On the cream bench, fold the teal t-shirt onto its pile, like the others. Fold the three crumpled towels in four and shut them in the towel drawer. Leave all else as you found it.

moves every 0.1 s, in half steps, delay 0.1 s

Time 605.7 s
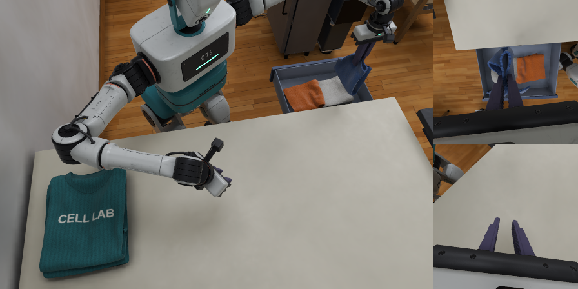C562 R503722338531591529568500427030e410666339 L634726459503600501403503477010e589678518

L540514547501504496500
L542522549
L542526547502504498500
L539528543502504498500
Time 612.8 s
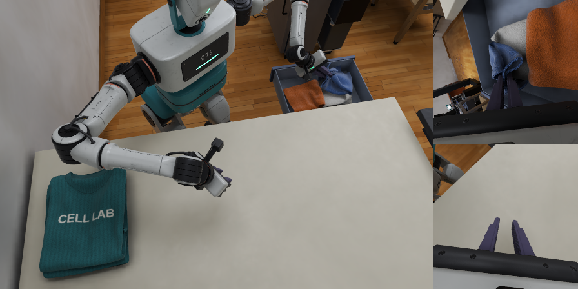C562 R503722338531591529568500427030e410666339 L626779484573567513434574488008e578695540

L500500500
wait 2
L502500498
L503502493
L504502489
L503502487
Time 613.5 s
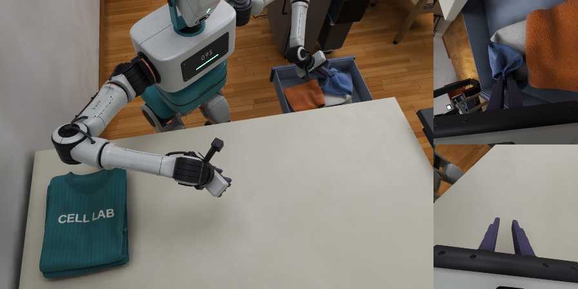C562 R503722338531591529568500427030e410666339 L626779483573567513434574488008e579695538

L505502485500500498500
L505502483
L504502481
L506502480
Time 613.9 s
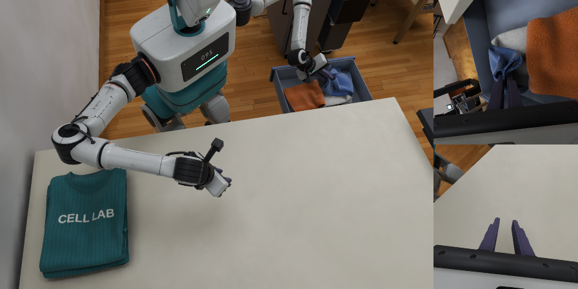C562 R503722338531591529568500427030e410666339 L627779479573567513434574488008e582695534

L507502482
L505502483
L505502483
L505502483
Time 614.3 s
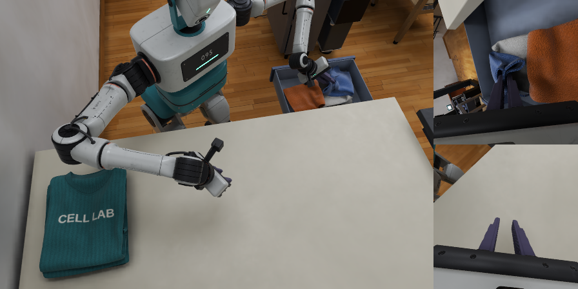C562 R503722338531591529568500427030e410666339 L628780475573567513434574488008e585696530

L505502483
L505500485
L503500487
L504500491
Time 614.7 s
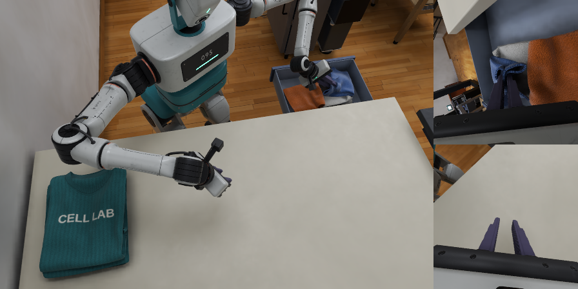C562 R503722338531591529568500427030e410666339 L629780472573567513434574488008e586696527

hold
L500500498
hold
hold
hold
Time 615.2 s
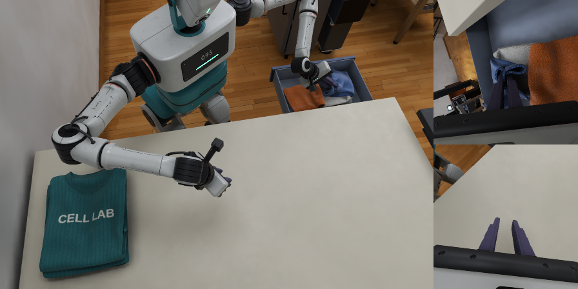C562 R503722338531591529568500427030e410666339 L630780471573567513434574488008e587696526

hold
L498500502
L497500505
L495502507502500498500
L495502507
L495500507
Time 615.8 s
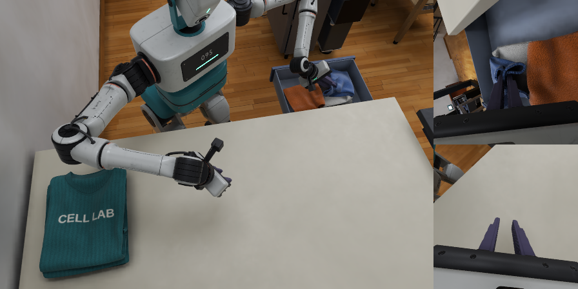C562 R503722338531591529568500427030e410666339 L629781472574566513435575488008e586697527

L496498509500500498520
L499496506
L505494503
L508490500
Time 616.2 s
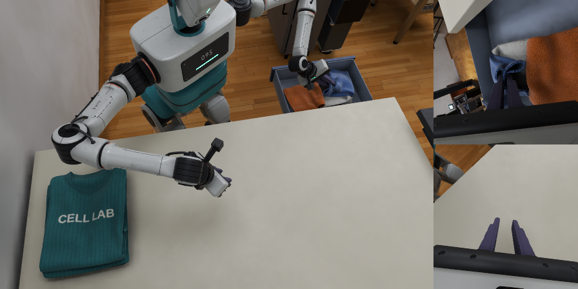C562 R503722338531591529568500427030e410666339 L629780473574566513435575488028e586696528

L508490500
hold
hold
hold
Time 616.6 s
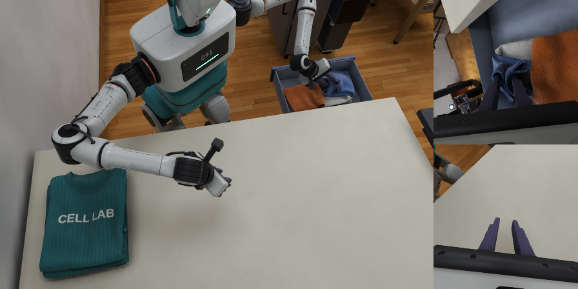C562 R503722338531591529568500427030e410666339 L630779473574566513435575488028e585696529

hold
L493498497
L487498497
L481498496500500502500
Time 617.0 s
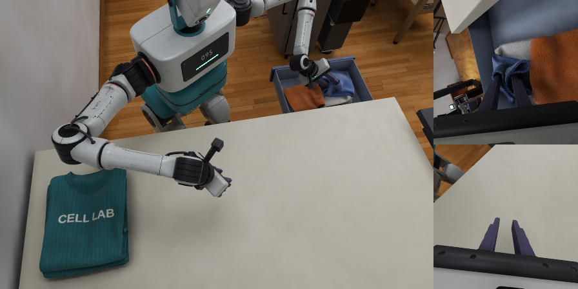C562 R503722338531591529568500427030e410666339 L628778473574566513435575488028e585696529

L476496495
L472492491500500502500
L470492492499500504500
L468490492499500506500
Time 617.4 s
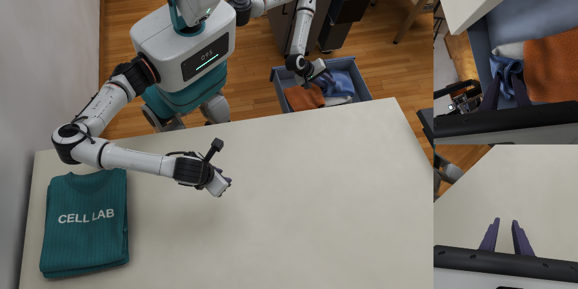C562 R503722338531591529568500427030e410666339 L621777471572568513433573488028e586696528

L466488495499500506500
L470486494499500506500
L479484496498500511500
L487482498497500515500
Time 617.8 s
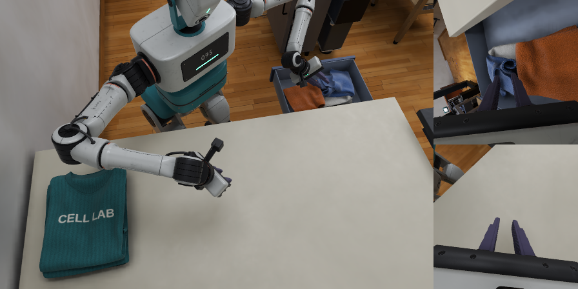C562 R503722338531591529568500427030e410666339 L616774470568572512429569488028e585695529

L494480499496498519500
L496480499497500523500
L496476499497500523500
L496472499497500523500
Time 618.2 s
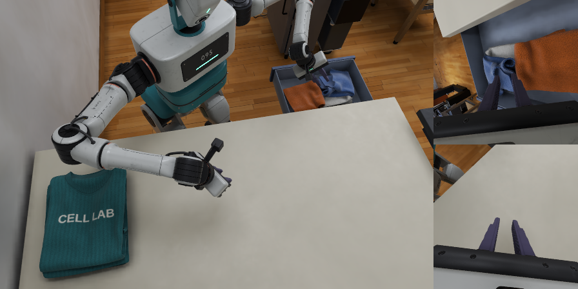C562 R503722338531591529568500427030e410666339 L614768470554584510418555485028e581693536

L495470497496500521500
L496470499496500521500
L496472501496500519500
L498476500497500515500
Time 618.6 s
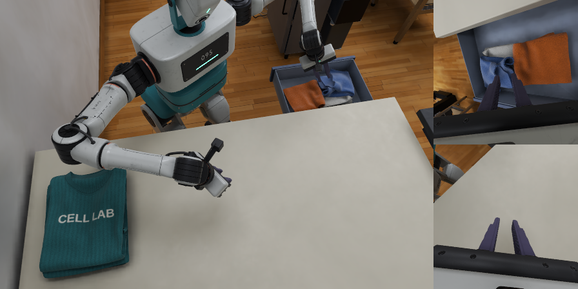C562 R503722338531591529568500427030e410666339 L613762470540591507410541484028e578693539

L498482498498500511500
L498490498
hold
hold
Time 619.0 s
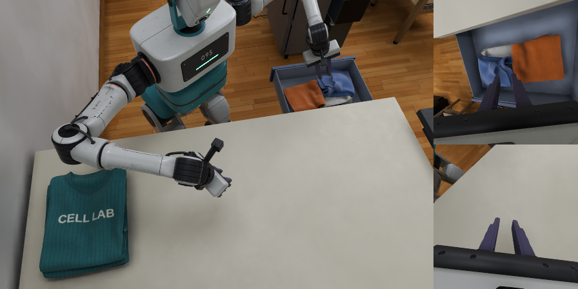C562 R503722338531591529568500427030e410666339 L613760469537593506409538484028e578692540

hold
L505506503501500496500
L509512506502500491500
L514518509503500485500
L517522513504500479500
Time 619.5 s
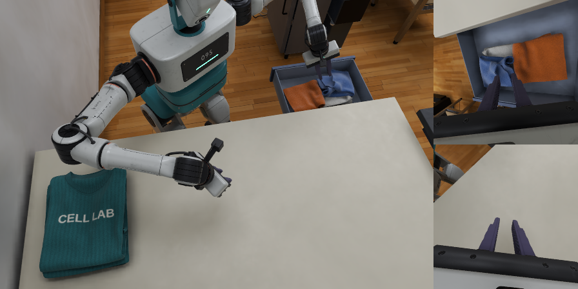C562 R503722338531591529568500427030e410666339 L615761470542591507411542484028e578693540

L519524514503500477500
L519524514503500477500
L519524514503500477500
L519522513504500479500
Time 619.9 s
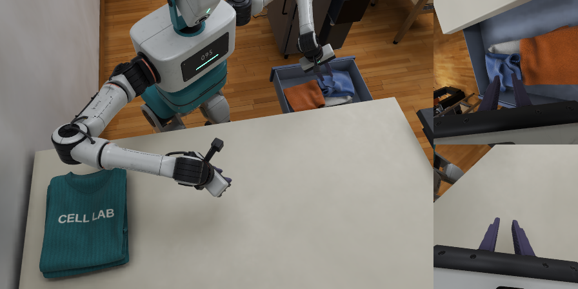C562 R503722338531591529568500427030e410666339 L619767473557582510419557486028e578693540

L514518509503500483500
L509512506502500487500
hold
hold
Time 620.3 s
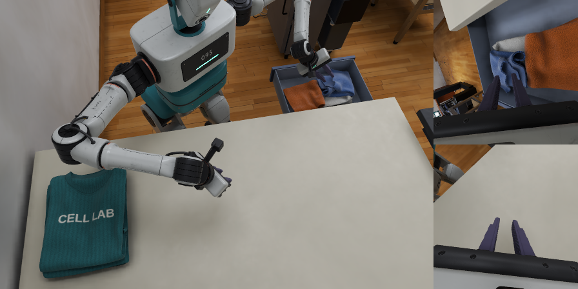C562 R503722338531591529568500427030e410666339 L622770475566574511427567487028e579694538

hold
L498500498498496498500
L497500495493490497500
L494500491487486497500
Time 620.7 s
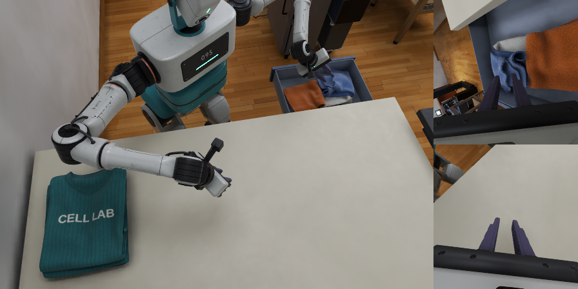C562 R503722338531591529568500427030e410666339 L621770475566574512428567484028e580694537

L492500489483482495497
L491500487481480496500
L491498486481478496500
L491498487480478494500
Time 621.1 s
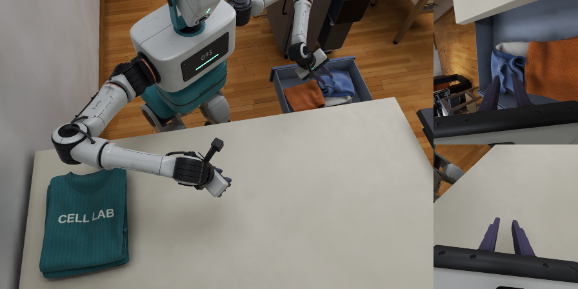C562 R503722338531591529568500427030e410666339 L620770472567574511433566465028e582695534

L491500487480478494500
L493500487478478494500
L495500487478476494500
L493500487480476494500e516498478
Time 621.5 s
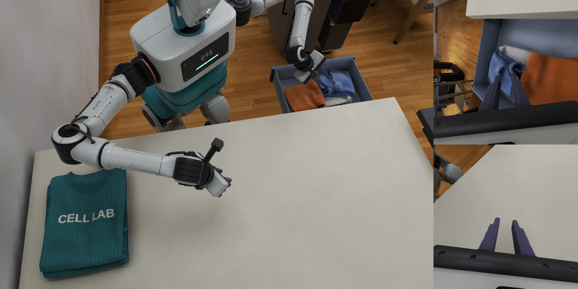C562 R503722338531591529568500427030e410666339 L618770470568572511444561444025e584695531

L494500489480478494500e513496481
L496498489478478494497
L496500491481478496500
L496500489480478494500
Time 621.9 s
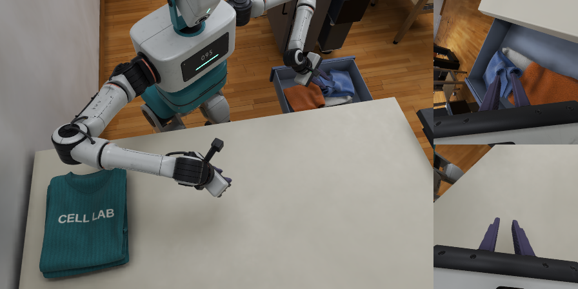C562 R503722338531591529568500427030e410666339 L617770467569571512458553426025e586695527

L498500488478480492500
L498502488478480492500
L498504488478480492500
L499504486478480492500
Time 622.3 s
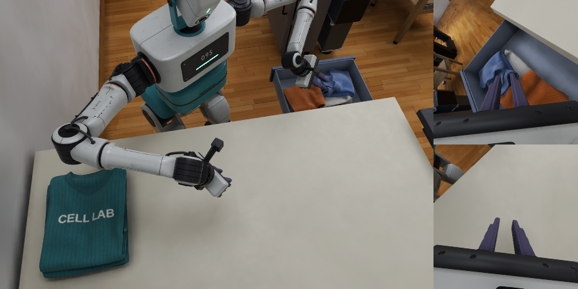C562 R503722338531591529568500427030e410666339 L616770464571569512474542413022e588696523

L497506486480480492500
L498510488480480492500
L500510488478480490500
L500510490478480490500
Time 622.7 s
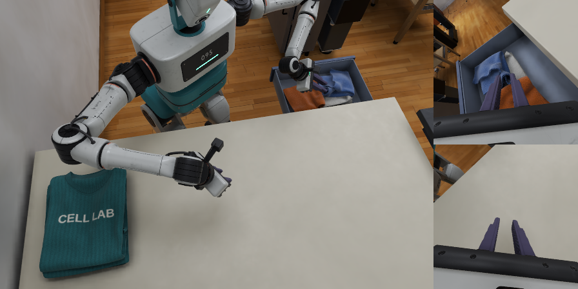C562 R503722338531591529568500427030e410666339 L616772461574566512493525404022e590699518

L500512490478480492500
L500514492478480492500
L500514492480480492500
L501514494480480492500e505512476
